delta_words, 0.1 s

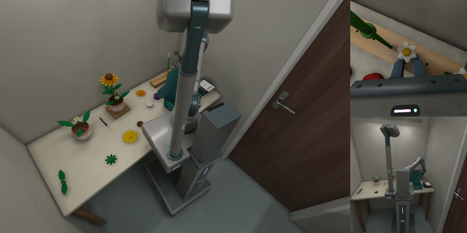R 60 956 1224, -51 85 15, 28 0 96, 18. Base. Camera 1019, 6 79 61, 100 -8 0

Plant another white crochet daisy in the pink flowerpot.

R right 0 close 11 B500500500
